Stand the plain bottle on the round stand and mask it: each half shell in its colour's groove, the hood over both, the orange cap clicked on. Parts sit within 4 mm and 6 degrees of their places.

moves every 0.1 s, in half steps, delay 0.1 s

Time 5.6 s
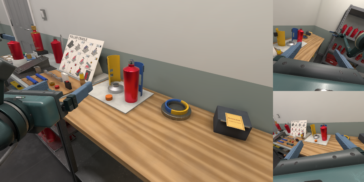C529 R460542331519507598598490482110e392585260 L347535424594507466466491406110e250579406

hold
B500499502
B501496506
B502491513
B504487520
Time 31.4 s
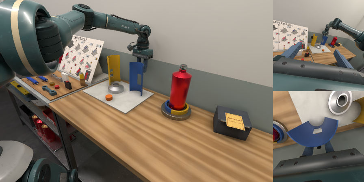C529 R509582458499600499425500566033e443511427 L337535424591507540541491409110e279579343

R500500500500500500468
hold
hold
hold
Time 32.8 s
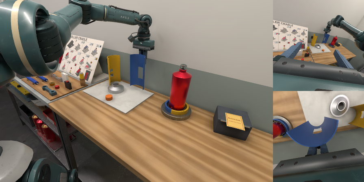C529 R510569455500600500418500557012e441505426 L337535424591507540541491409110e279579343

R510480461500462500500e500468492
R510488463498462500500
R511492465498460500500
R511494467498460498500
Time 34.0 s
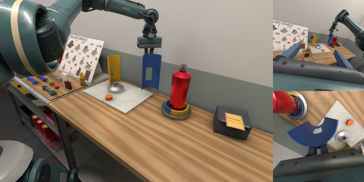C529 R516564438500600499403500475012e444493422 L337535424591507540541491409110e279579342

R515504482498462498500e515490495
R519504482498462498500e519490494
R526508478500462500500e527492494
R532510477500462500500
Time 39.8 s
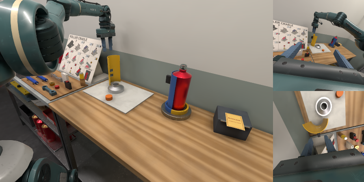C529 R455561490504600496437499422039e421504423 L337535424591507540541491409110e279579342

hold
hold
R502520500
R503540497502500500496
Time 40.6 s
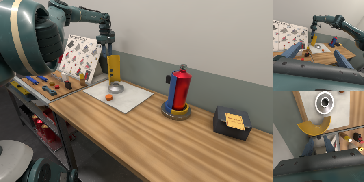C529 R455572490504600497437500422035e420509424 L337535423591507540541491409110e279579342

R503540497
R502530500
R500516500
R500504500
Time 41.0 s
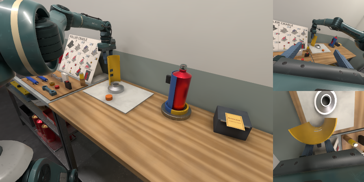C529 R456582489504600497436500423035e420513425 L337535423591507540541491409110e279579343

hold
R500500500500500500465
hold
hold
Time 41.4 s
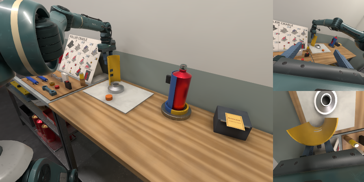C529 R456582490504600497436500423028e420513425 L337535424591507540541491409110e279579343

hold
hold
hold
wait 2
R502478500
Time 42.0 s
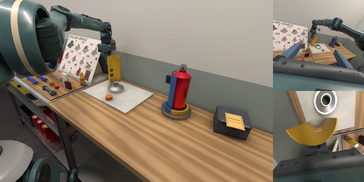C529 R456582490504600497436500423012e420513425 L337535424591507540541491409110e279579342

R503454495500502500500
R511426483500508500500
R522412469500518500500
R533408454500526500500e483438479
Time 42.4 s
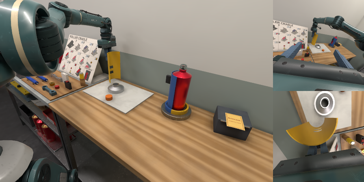C529 R457574488504600497434500425012e419508424 L337535424591507540541491409110e279579343

R541412444500532500500e487438478
R546418437500534500500e489444478
R549422436500536500500e493450479
R549428436500538500500e500456482
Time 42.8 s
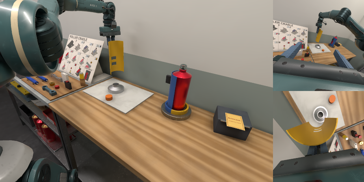C529 R465555476502600497419500441012e416496419 L337535424591507540541491409110e279579343

R551432434500540500500e504460483
R551438436500540500500e507466484
R551442436500538500500e512468487
R554448437500538500500e516470490
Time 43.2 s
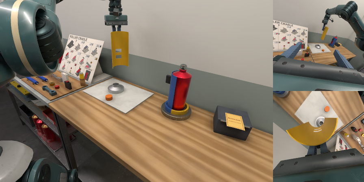C529 R475541462501600497406500466012e416487415 L337535424591507540541491409110e279579343

R552452439500538500500e521474491
R554458439500538500500e523478493
R555464441500538500500e525480494
R555468443500538500500e530482496
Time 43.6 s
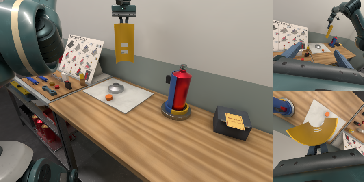C529 R486531449500600497400499494012e420481413 L337535424591507540541491409110e279579343

R555474443500538500500e532484497
R557478443500538500500e537488500
R559482442500538498500e541490501
R561488442500538498500e546492502
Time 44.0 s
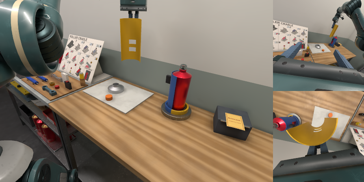C529 R497526438499600498402499519012e427477413 L337535424591507540541491409110e279579343

R563492443500538500500e549492501
R565496441500540500500e555494500
R567500440500540500500e557498500
R568502438500538500500e561500497
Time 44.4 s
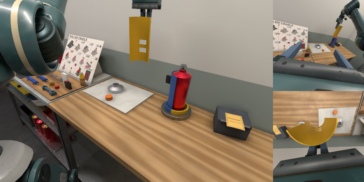C529 R511524424498600498413499549012e438476413 L337535424591507540541491409110e279579342

R570504436500538500500e566500494
R573506433498538500500e572502491
R575508430498538500500e575502486
R576508428500538500500
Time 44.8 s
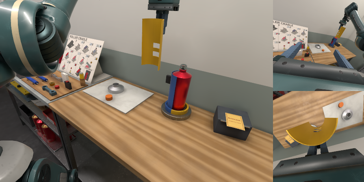C529 R526525410497600498431499572012e452476411 L337535424591507540541491409110e279579343

R576508426500538500500
R576510426500538500500
R576512428500538500500
R575514432500538500500
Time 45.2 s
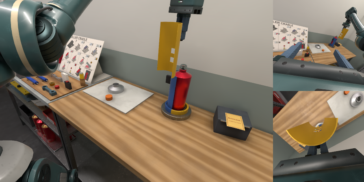C529 R542527394496600499454499589012e470478406 L337535424591507540541491409110e279579343

R572518435500538500500e578516454
R568524444500538500500
R561526452500538500500
R555530463500538500500
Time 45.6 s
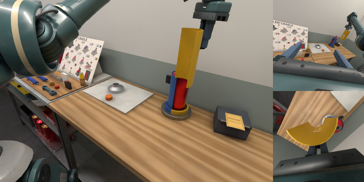C529 R556531381495600500477499597012e487482397 L337535424591507540541491409110e279579343

R551536472500540500500
R546544484500540500500
R538548494500538500500
R530554508500538500500
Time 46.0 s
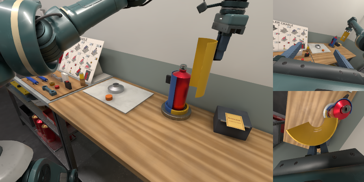C529 R569540374494600501510499600012e498489390 L337535423591507540541491409110e279579343

R525558519502538500500e519528492
R517566533502538500500e510524500
R509570543502538500500
R502574555500538500500
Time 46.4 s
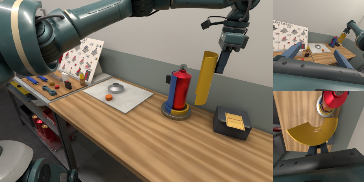C529 R574553377495600503537499593012e502496388 L337535423591507540541491409110e279579343

R497574560500534500500
R493562553500526500500
R492542539500520500500
R494520522
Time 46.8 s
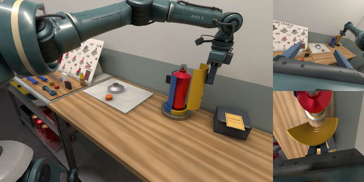C529 R574566388496600503557500582012e501503393 L337535424591507540541491409110e279579343

hold
hold
hold
hold
R484504512
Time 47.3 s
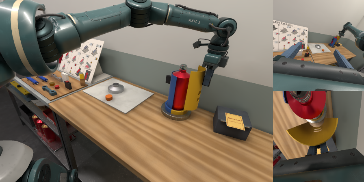C529 R574570391496600504563500578012e501504394 L337535424591507540541491409110e279579343

R466508522e473482528
R455510530500502500500e461478537
R455512528e465484534
R467518519e476494524
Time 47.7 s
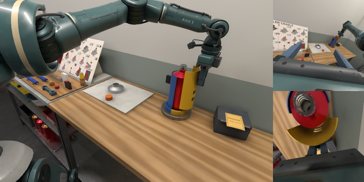C529 R568572395497600504563499578012e496501399 L337535424591507540541491409110e279579343

R484522510
R495526503
R498526500
R498526500
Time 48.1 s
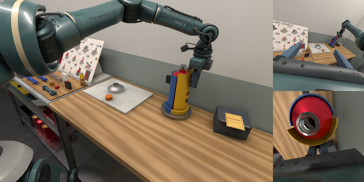C529 R564577398496600504563499577012e493501403 L337535424591507540541491409110e279579343

R498522500
R498512500
R498508500
hold
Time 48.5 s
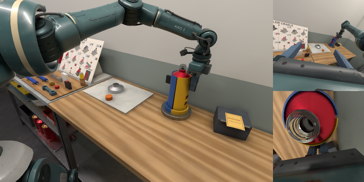C529 R564580398497600504563499577012e493503403 L337535423591507540541491409110e279579343

hold
R498508500500500500521
hold
hold
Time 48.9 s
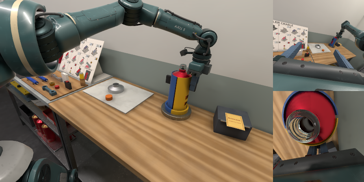C529 R563581398496600504563500577015e493503403 L337535423591507540541491409110e279579343

hold
R500494500
R502474500
R503450497502500500513
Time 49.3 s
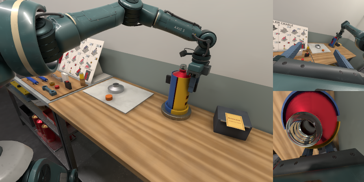C529 R563581398496600504563500577033e493503403 L337535423591507540541491409110e279579343

R505424497e494466493
R503408497500502502531e495462489
R500406502501508504500
R496416509503512503518
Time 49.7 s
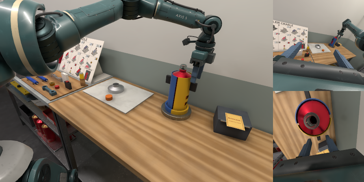C529 R564566398496600504564499577052e492497402 L337535423591507540541491409110e279579343

R489440517505512503500
R484466522503512503500
R487486515503508503500
R495496507
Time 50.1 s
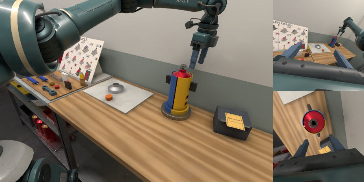C529 R562553401494600507570499571070e490493401 L337535423591507540541491409110e279579343

R500500500
hold
B499500500
B493504502
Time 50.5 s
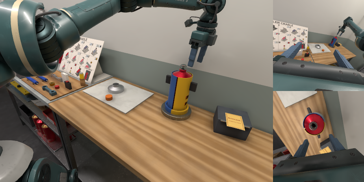C529 R562552402493599508571499570070e490492402 L337535424591507540541491409110e279579343

B481510506
B467516510
B456521513
B449525514
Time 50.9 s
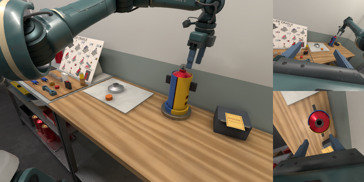C529 R559553397493599508570499572070e487493395 L334535415591507541542490410110e277579333

B447526515
B449525514
B456522513
B467517510
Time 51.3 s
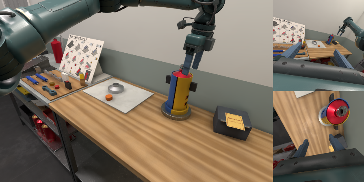C529 R549552378493599508566499575070e478493376 L324535385589507546546491412110e272579304

B480510506
hold
hold
hold
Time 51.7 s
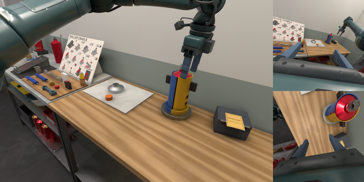C529 R546552372493599508565499576070e475492366 L321535376588507547548491413110e270579291

hold
hold
hold
hold
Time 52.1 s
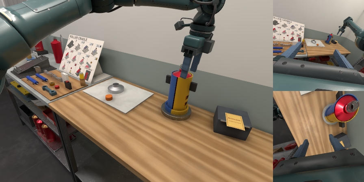C529 R547552373493599508565499576070e475492367 L321535377588507547548491413110e270579292

R483508516500504502500
R462518533503510503500
R440528552505518505500
R424536566508524507500e440494536
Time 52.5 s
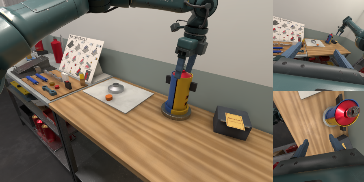C529 R541555377492599509569499572070e472493369 L321535377588507547548491413110e270579292

R419538571508528508500
R419538571510528508500
R422540572510530508500
R420540573512530508500e438500524
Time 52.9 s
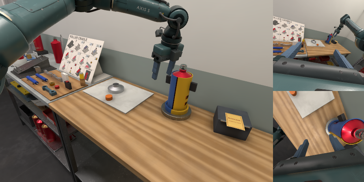C529 R527562391489598516581499559070e458492377 L321535377588507547548491413110e270579292

R422540574512532508500e439498520
R424538574512532508500e438502518
R424538574513532505500e440508517
R424540576513532505500e436510514
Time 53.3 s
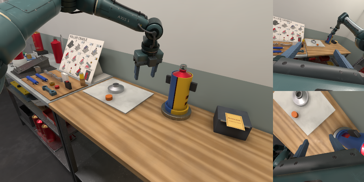C529 R510570407489596527592499538070e445493382 L321535377588507547548491413110e270579292

R427538577513532503500e437512512
R429538577513532503500e439514509
R429538577513532503500e438518507
R429538577513530501500e438522505
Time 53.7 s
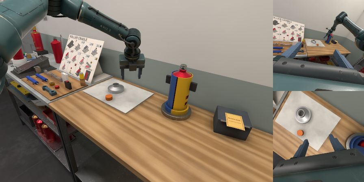C529 R493580426495592539599500512070e431496385 L321535377588507547548491413110e270579292

R431538577514530499500e440526505
R431540577514530499500
R433540576514530499500
R436540571514528499500
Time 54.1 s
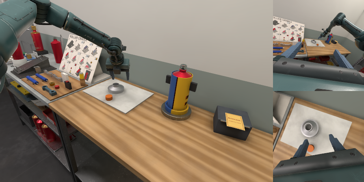C529 R478588442506588548599500489070e418501386 L321535377588507547548491413110e270579292

R447532557510524500500
R461524539508518498500
R482512520
hold
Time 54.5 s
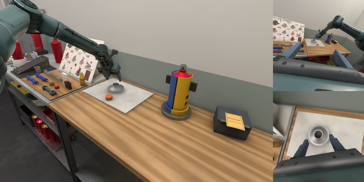C529 R469594453514584552597500474070e409509385 L321535377588507547548491413110e270579292

hold
hold
R500500500
hold
R501508506500500500496
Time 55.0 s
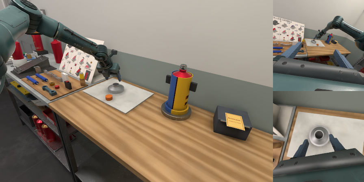C529 R468594454515584552596500473070e408509385 L321535377588507547548491413110e270579292

R503524516
R507538525500500500495
R508544529500500502500
R507540525
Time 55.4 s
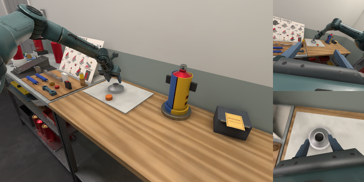C529 R469600458515584552596500473063e411514387 L321535377588507547548491413110e270579292

R504530518e509542504
R501518512
R499508506
hold
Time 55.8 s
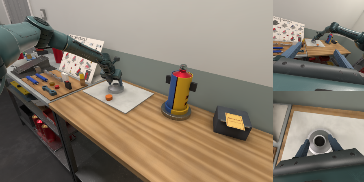C529 R470605461514584552596500473063e414522388 L321535377588507547548491413110e270579292

hold
R500500498500500500460
R500500500500500500460
R498500500500500500460
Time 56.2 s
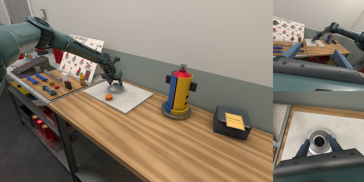C529 R470606461514584552596500473057e414522388 L321535377588507547548491413110e270579292

R500500500500500500460
R500500500500500500460
R500500500500500500490
R500500500500500500490
R500500500500500500490
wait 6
R500478500
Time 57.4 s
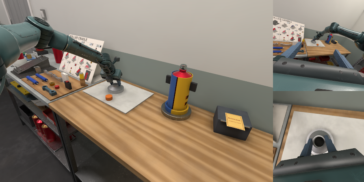C529 R470605461514584553596500473041e414522388 L321535377588507547548491413110e270579292

R503454497
R514430489500504500500
R529418475500510500500
R546418459500514498500
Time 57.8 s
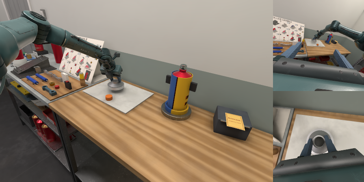C529 R471597460515584552596500472041e412516387 L321535377588507547548491413110e270579292

R557424444500518498500
R566432438500522500500e506444490
R570438436500522500500
R571442433500522500500
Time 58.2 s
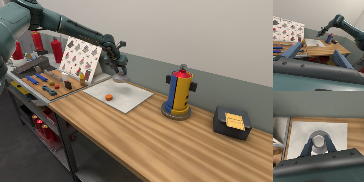C529 R483581449522584550592500460041e411505385 L321535377588507547548491413110e270579292

R569444434498522498500
R569442434498522498500
R571442433500522500500
R572440435500522500500e529464492
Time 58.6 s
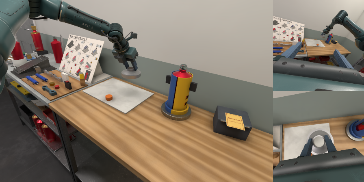C529 R496570436529584546585499448041e415497384 L321535377588507547548491413110e270579292

R570438438500522500500e531466491
R572438437500522498500e533470491
R572440437500522498500
R570440438500522500500
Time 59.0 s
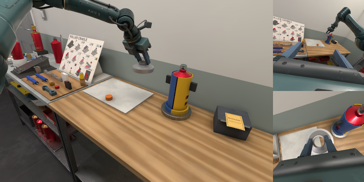C529 R513556421536584540574499433041e421489382 L321535377588507547548491413110e270579292

R567442440500520500500
R553454452500516498500
R535466466500512498500
R519482482
